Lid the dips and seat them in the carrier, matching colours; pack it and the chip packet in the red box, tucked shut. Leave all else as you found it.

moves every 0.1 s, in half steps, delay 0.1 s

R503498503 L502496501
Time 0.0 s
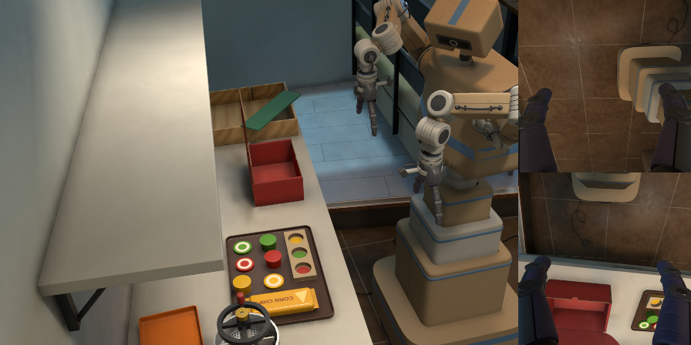C535 R565747668500600500518500402126t500426646i500574647e593677719 L594766579500600500481500598126t500575646i500426647e644683560

R503494503 L502492501
R503482503e503486495 L503482503e501472512
R503466503e501470496 L503466503e502448518
R503452503e505458495 L501450504e505436519
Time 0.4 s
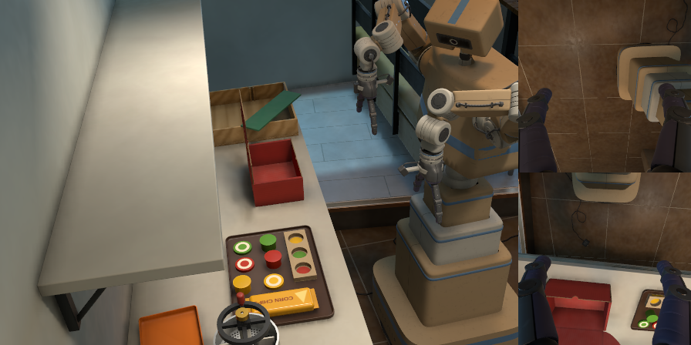C535 R565743668500600500518500402126t500426646i500574647e594674719 L594763579500600500481500598126t500575646i500426647e645677562

R503444503e510458491 L503444503e505438519
R501448504e508460492 L502448501e504444516
R502456501e503462495 L500454502e500450510
R502458501e503462495 L500456502e498452509
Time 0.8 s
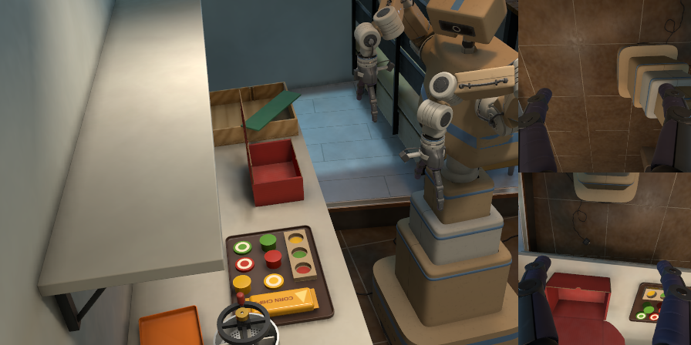C535 R565733668500600500518500402126t500426646i500574647e595664718 L594752579500600500482500598126t500575646i500426647e647664566

R501456504e503460495 L502454501e500450508
R501456504e501460496 L503454503e500450508
R503458503e499462496 L503456503e498452509
R503462503e497464497 L501460504e496454507
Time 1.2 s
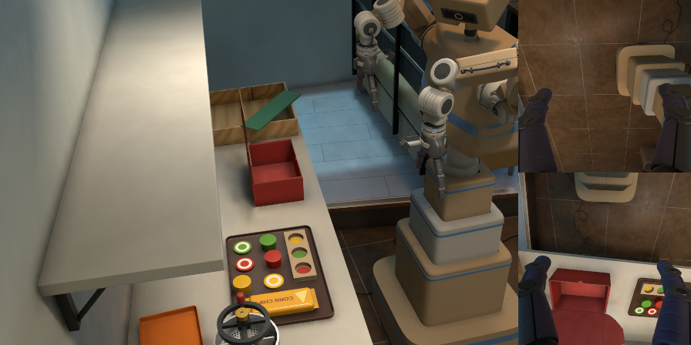C535 R565723668500600500518500402126t500426646i500574647e596655718 L594743579500600500481500598126t500575646i500426647e647653568

R503472503e491468498 L500472502e491460504
Le493476504
hold
hold
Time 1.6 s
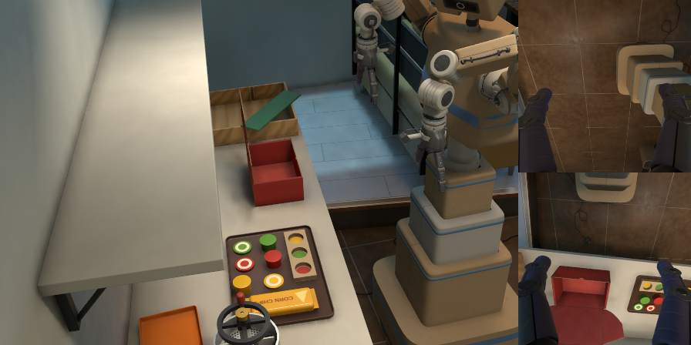C535 R565721668500600500518500402126t500426646i500574647e594651718 L594740579501600500481500598126t500575646i500426647e646648568

L503494503
hold
hold
R501498504 L502494500500498502500
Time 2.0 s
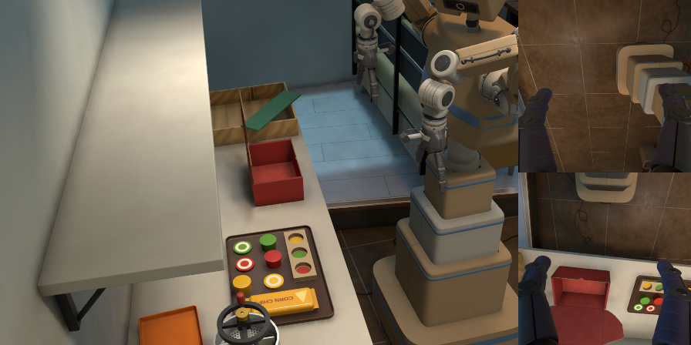C535 R565720668500600500518500402126t500426646i500574647e595651718 L594739579500600500481500598126t500575646i500426647e646648569

L502492493499494504500
L504486484500488506500
L508482475500482508500
L510478467501476512500e542506487
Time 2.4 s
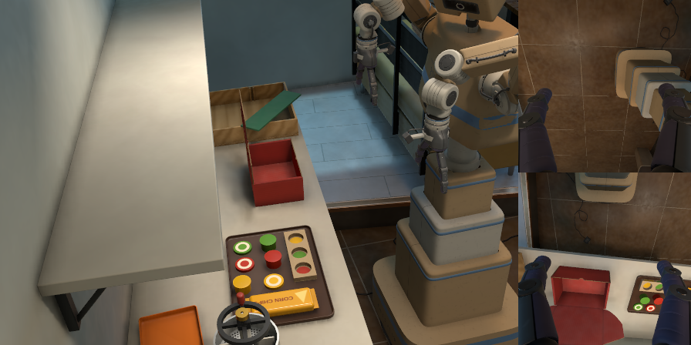C535 R565720668500600500518500402126t500426646i500574647e594651718 L594738576497600500475499597126t500575646i500426647e649648567

L513478460504472516500e552510485
L516478457504468517500e557518482
L520480456506466517500e563526478
L522484455511464518500e566536475
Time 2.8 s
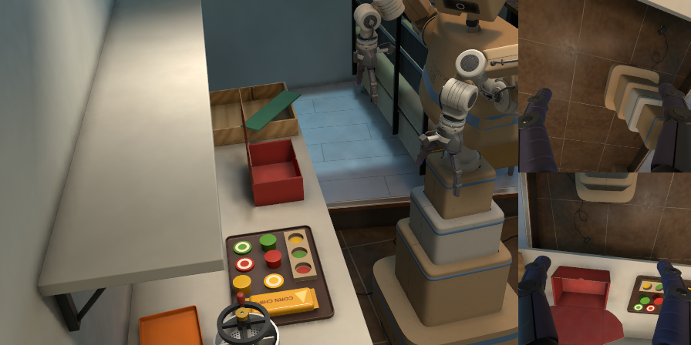C535 R565720668500600500518500402126t500426646i500574647e594651718 L597733565483599502452490587126t500575646i500426647e665653562

L521490460513462519500
L520498466515462519500
L518506475519464518500
L512512483523466517500e546572470
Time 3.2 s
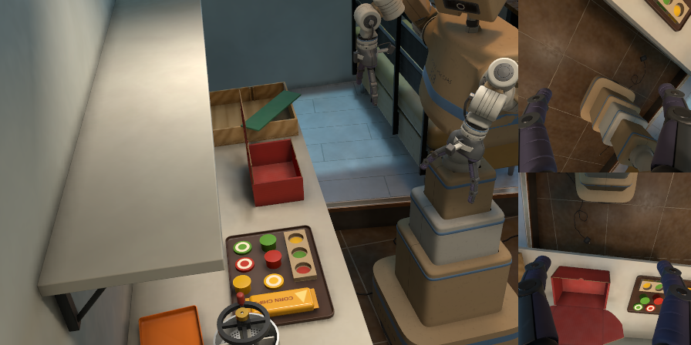C535 R565720668500600500518500402126t500426646i500574647e594651718 L601733557467594508433471568126t500575646i500426647e680665557

L503518495524470515500e533580467
L495522505524476513500e519580468
L487522514524482513500e509580471
L479518522523486511500e493576473
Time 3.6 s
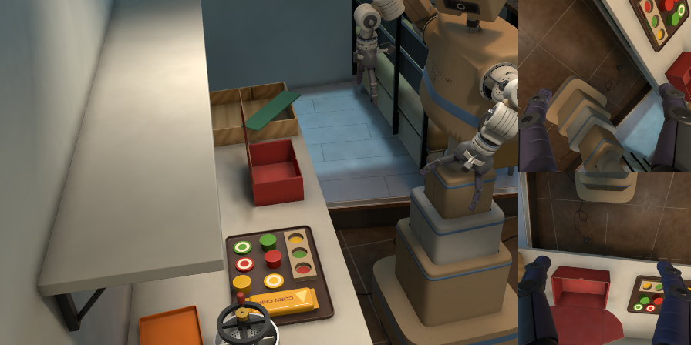C535 R565720668500600500518500402126t500426646i500574647e594651718 L600738557455588518426452547126t500575646i500426647e686682550

R503498503 L472516530522490507500e479572472
L467512535518494506500e468560477
L464508538514498505500e462552479
L466502537511500503500e454544483
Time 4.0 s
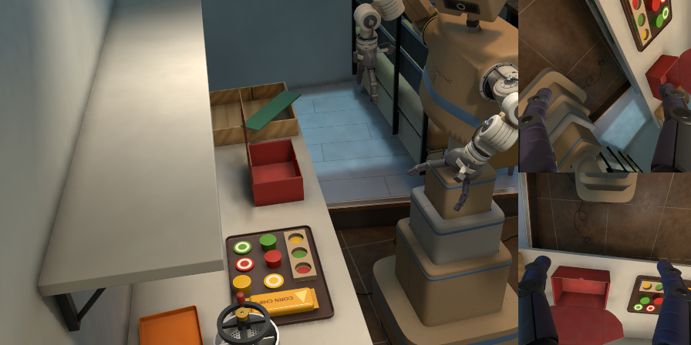C535 R565720668500600500518500402126t500426646i500574647e594651718 L592742564450582528426443536126t500575646i500426647e680696545

L468498537509502502500e453530487
L471494532504502501500e456518488
L474492529e459510492
L478490526500502500500e463504493
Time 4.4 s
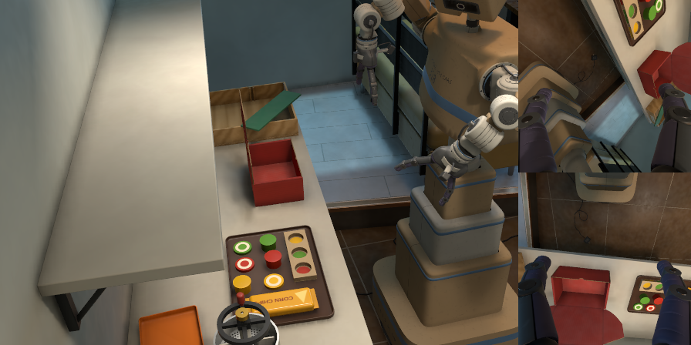C535 R565720668500600500518500402126t500426646i500574647e594651718 L585742571450581532427441534126t500575646i500426647e671700542

L483490521498504500500e470502495
L487490516
L491492513
L496492509
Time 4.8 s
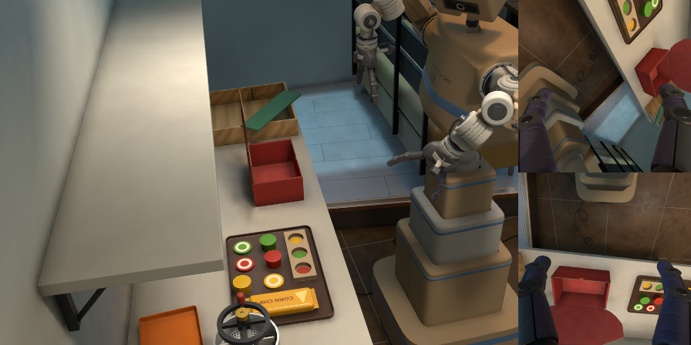C535 R565720668500600500518500402126t500426646i500574647e595651718 L582740574451581532427441536126t500575646i500426647e666701541

L499494504
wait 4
L503496503
L503494505
L503494505
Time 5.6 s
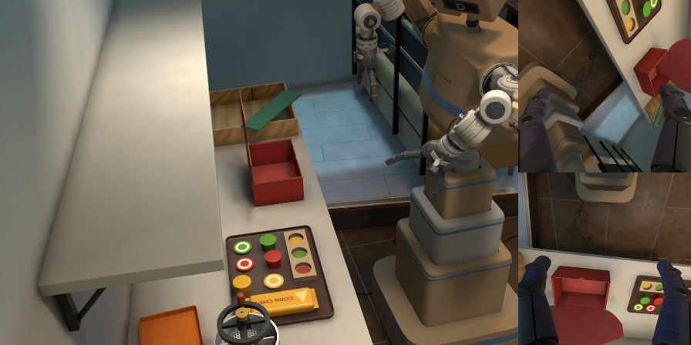C535 R565720668500600500518500402126t500426646i500574647e595651718 L582740574451581532427441536126t500575646i500426647e665701541

hold
L503496503
hold
R501498506t500504500i500496500 Lt500496500i500505500
R499506519499490502500t500512500i500488500 L499510502494502493500t500488500i500512500
R496514534495480503500t500512500 L494524501488504486500t500488500i500512500
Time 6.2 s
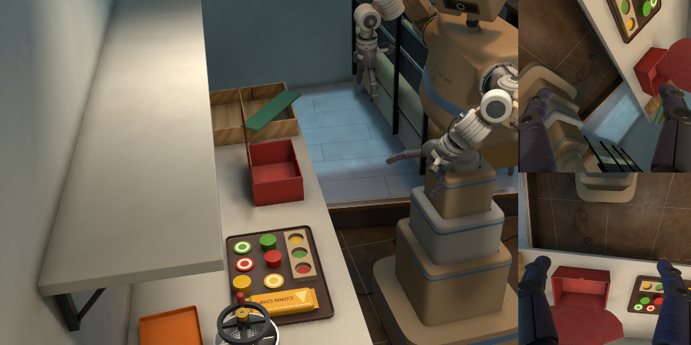C535 R565720668500600500519500402126t500428646i500571647e593650721 L582740574451581532427442536126t500572646i500429647e663701541

R493516539495478503500t500510499i500490499e479496532 L493528504488504484500t500490500i500511500e450494498
R495512536495480503500t500507500i500490500e478498543 L494528501488504484500t500493500i500511500e459482502
R498510532495482503500t500505500i500489500e477498541 L497524497488504484500t500495500i500511500e462476503
R499510531496482501500t500505500i500488500 L498526499488504484500t500495500i500511500e460478504
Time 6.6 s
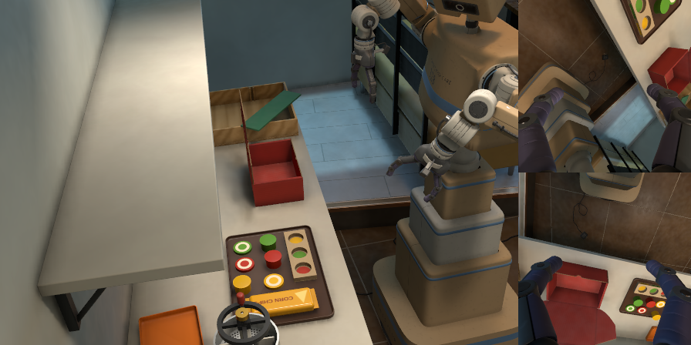C535 R563724675497600496534497406098t500442646i500556647e588649732 L580747574462589526422454543097t500558646i500445647e654698541

R498512532496482501500t500506500i500489500 L496526499488502484500t500494500i500511500e458478506
R496512532497482503500t500507500i500488500 L496526499488502484500t500493500i500510500e457476509
R491518546495472505500t500508500i500488500 L494536500483504482500t500492500i500504500e447476511
R483536582490448509500t500508500i500488500 L487562497474508469500t500492500i500503500e404468528
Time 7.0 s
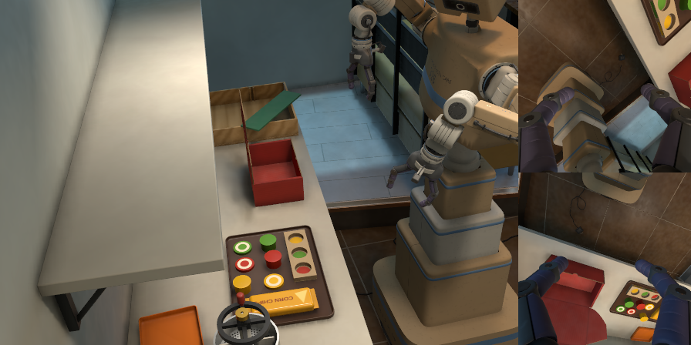C535 R562727681496600493548496412076t500450646i500542647e584650742 L579753573474595519419468549077t500551646i500457647e644693543

R476552617486428510500t500508500i500489500 L483576498469510460500t500496500i500501500e377464545
R471558633484420510500t500508500i500495500 L485560500473508467500t500501500i500507500e398472546
R473558630482420511500t500508500i500496500 L494534500483504482500t500502500i500501500e438482534
R477556623484420512500t500512500 L501512498t500497500
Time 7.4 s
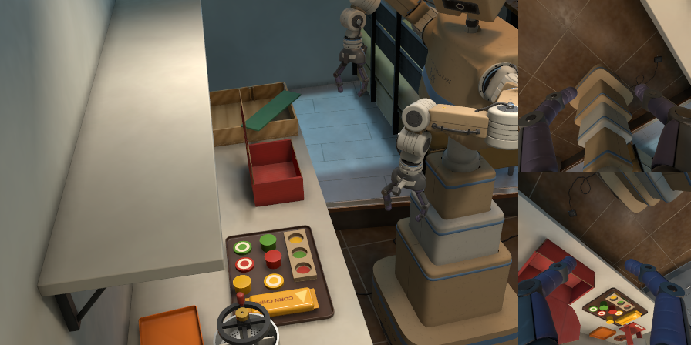C535 R556737702496598482582493443057t500458646i500532647e580654766 L576767572497600503418496557070t500546647i500459647e626687550

R478554617486422512500t500502500i500494499e506576616
R477550607486430512500t500502500i500499500e506584598 L504498501500500500500t500496500
R479542590490444509500t500503499i500497499e507572568 L500498502i500504499
R484532568494456508500t500506499i500496499e504552540 Li500499500
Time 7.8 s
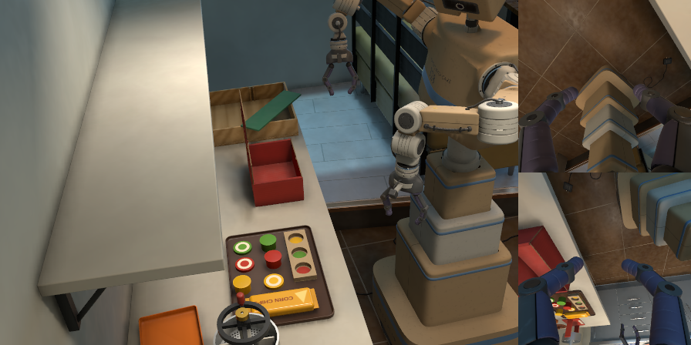C535 R550750729503595468600497501046t500466646i500528646e583674796 L577769571500600500418500557067t500543647i500459647e624687551

R492518541497472505500t500501500i500501500 Li500499500
R498504517499488502500t500501501
R503498503
Rt500501500
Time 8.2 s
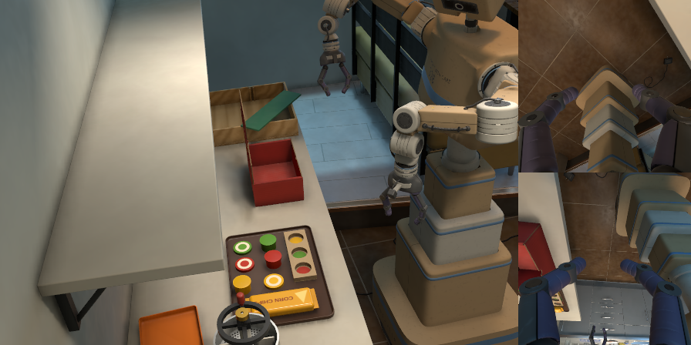C535 R548754737506594466598500518043t500469646i500528646e584678800 L576769571500600500418500557066t500542646i500459647e624687551

hold
hold
R502496500
R504494499 L502498500
hold
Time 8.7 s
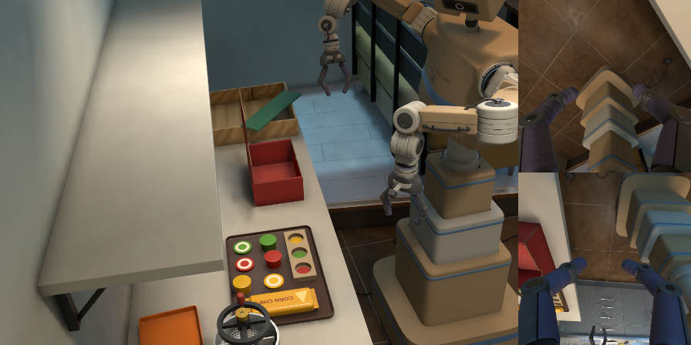C535 R548754737506594466598500518042t500470646i500529646e584677799 L576769571500600500418500557067t500542646i500459647e624687551

hold
hold
B501500500
B504501498
B509502495
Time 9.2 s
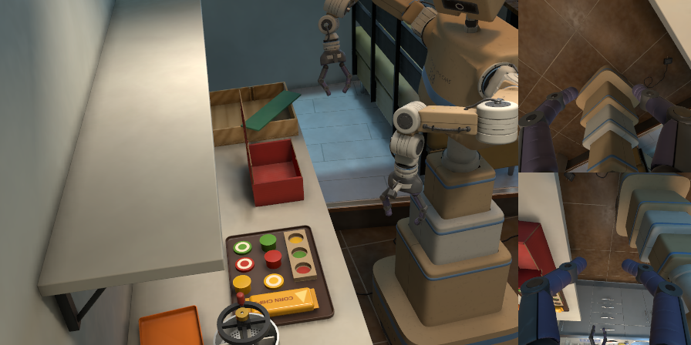C535 R548754737506594466598500518042t500470646i500529646e583677799 L576769571500600500418500557067t500542646i500459647e623687551

R500498500 B516502492
B521503490
B526504488
B531504485
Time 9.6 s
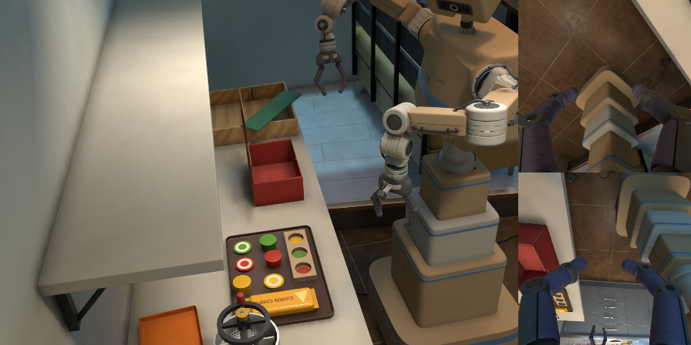C535 R543754737505594466599500515042t500470646i500529646e578677798 L566769571500600500419500559067t500542646i500459647e610687549

B535504483
B538505482
B541506480
B543506479
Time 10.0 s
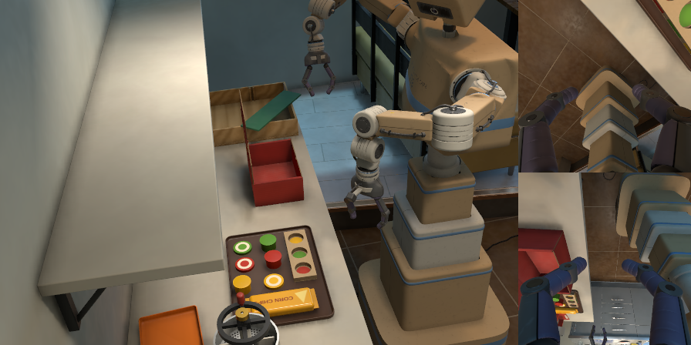C535 R531754738503594466600500510042t500470646i500529646e569677797 L545769570500600500423500563067t500542646i500459647e587687547

B544505479
B545506478
B544506479
B543506479
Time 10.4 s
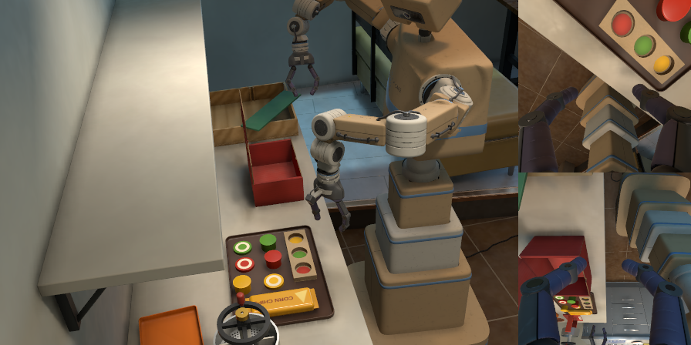C535 R516754739501594465600500503042t500470646i500529646e558677797 L519769572500600500427500568067t500542646i500459647e560687545

B541505480
B539505482
L504496501 B535505483
B532504484
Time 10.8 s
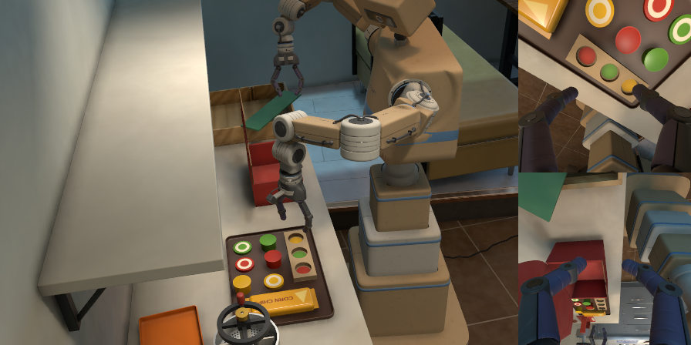C535 R502754742499594465600500498042t500470646i500529646e548677797 L496769574500600500431500572067t500542646i500459647e536687545

B527503487
B522503490
B516503492
B510502495
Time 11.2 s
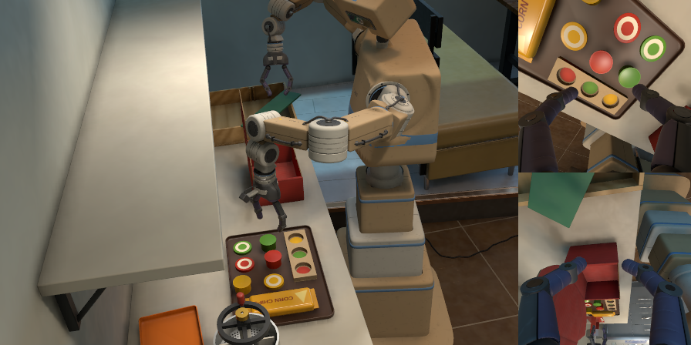C535 R494754744498594465600500494042t500470646i500529646e543677797 L482769577500600500434500575067t500542646i500459647e522687546

B505501498
hold
hold
hold
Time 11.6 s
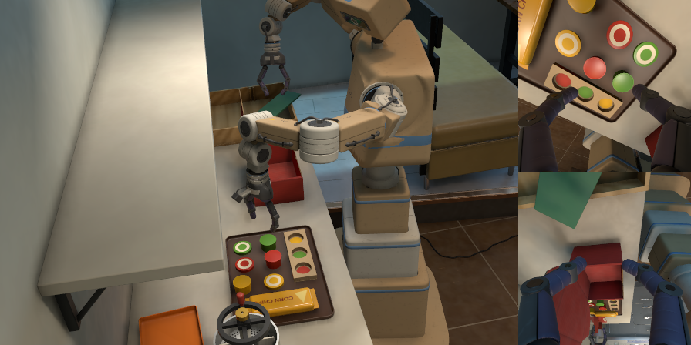C535 R493754744497594466600500493042t500470646i500529646e542677797 L479769577500600500434500575067t500542646i500459647e520687546

hold
L494508500t500502500i500497500
L485520498e485496516
L469538493
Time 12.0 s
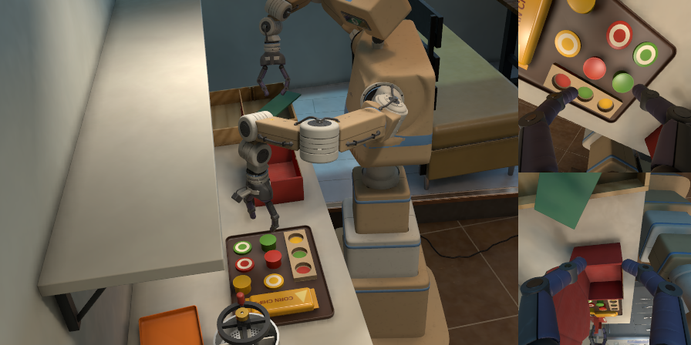C535 R493754744498594466600500493042t500470646i500529646e542677797 L478770577500600500434500575069t500543647i500458647e519687548

L454554489
L443572487
L439582488
L456580490
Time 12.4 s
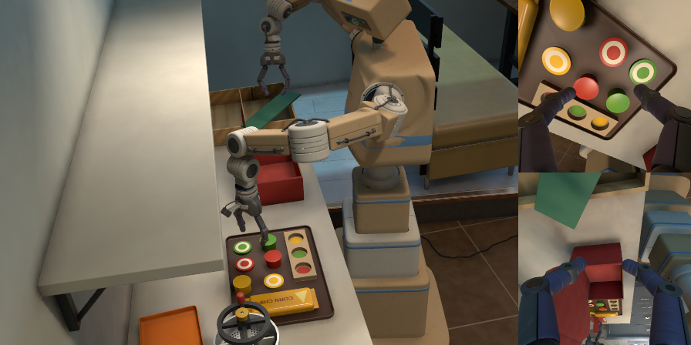C535 R493754744497594466600500493042t500470646i500529646e542677797 L467784575501600500434501575071t500544646i500457647e510694555

L476572494499500502500
L493552498
L502532500
L502516501
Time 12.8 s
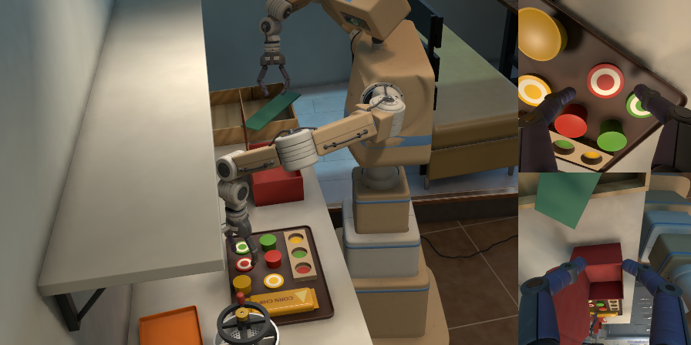C535 R493754744497594466600500493042t500470646i500529646e542677797 L462798574501600499434501575071t500544646i500457647e507701559

hold
hold
L504496499
hold
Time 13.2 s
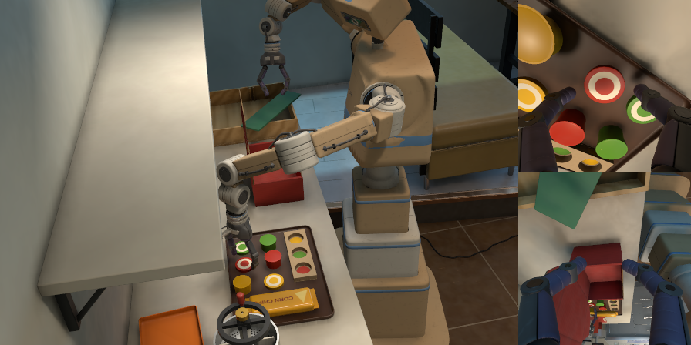C535 R493754744498594465600500493042t500470646i500529646e542677797 L462799574500600499434501575071t500544646i500457647e507702559

L504502499
L504506501
L504508501
L504508501
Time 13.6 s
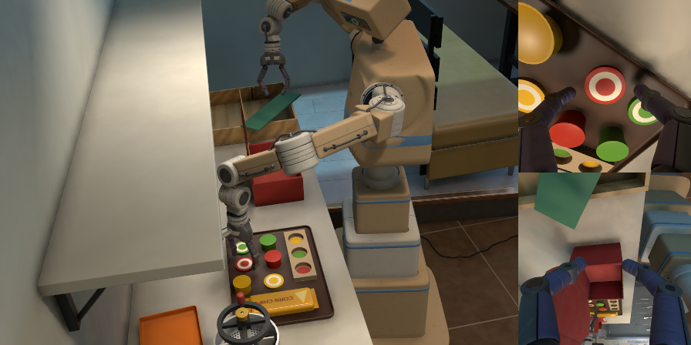C535 R493754744498594466600500493042t500470646i500529646e542677797 L463801574500600499434501575071t500544646i500457647e507703559

L504508499
L502506500
L502504501
L502504501
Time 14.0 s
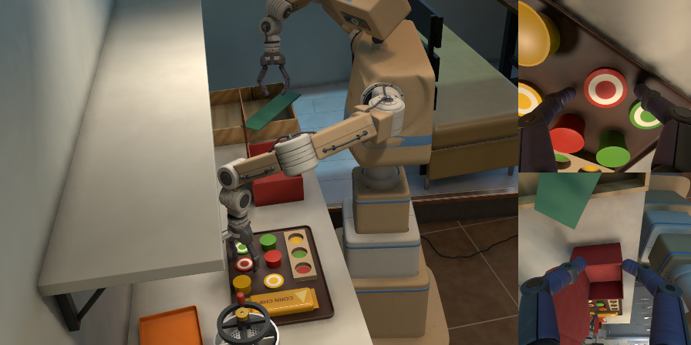C535 R493754744498594466600500493042t500470646i500529646e542677797 L463803574500600499434501575071t500544646i500457647e507704559

L502504500
L504504499
L504504499
L502496500i500499500
hold
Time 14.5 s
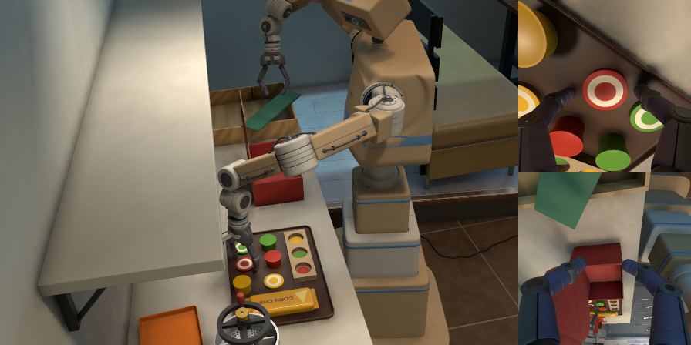C535 R493754744497594465600500493042t500470646i500529646e542677797 L463804574500600499434501575071t500544646i500457646e506704560

L502498500
hold
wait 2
Lt500492499i500508500
L504498499t500498499i500503500
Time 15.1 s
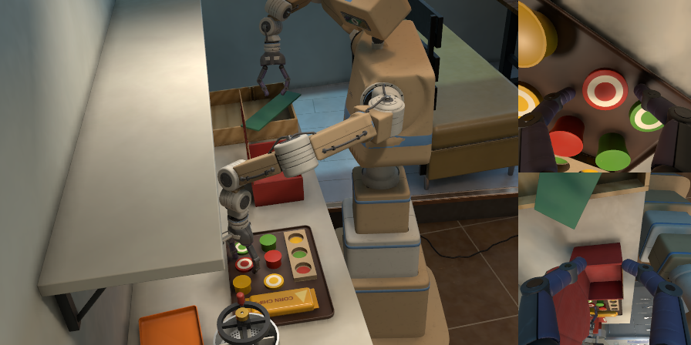C535 R493754744498594466600500493042t500470646i500529646e542677797 L462804574500600499434501575071t500544646i500456646e506704560

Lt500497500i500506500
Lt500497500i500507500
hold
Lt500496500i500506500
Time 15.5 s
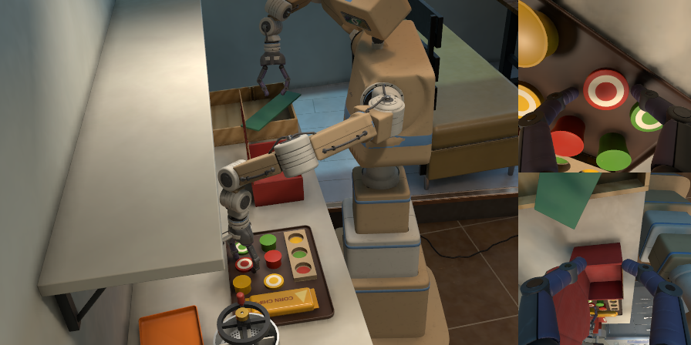C535 R493754744497594465600500493042t500470646i500529646e542677797 L463804574500600499434501575059t500538646i500462646e507704559

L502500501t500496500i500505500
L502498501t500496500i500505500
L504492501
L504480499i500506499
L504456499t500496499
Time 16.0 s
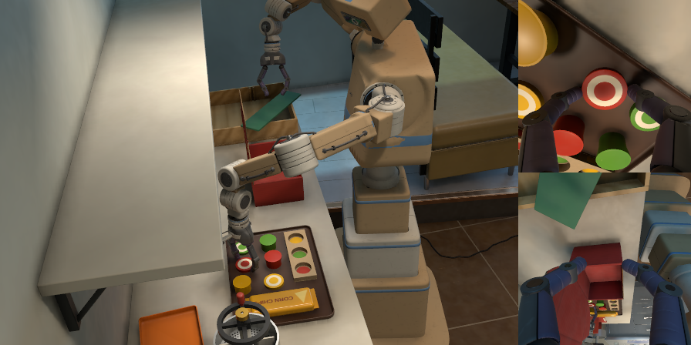C535 R493754744498594465600500493042t500470646i500529646e542677797 L463803574500600499434501575054t500535646i500465647e507703559

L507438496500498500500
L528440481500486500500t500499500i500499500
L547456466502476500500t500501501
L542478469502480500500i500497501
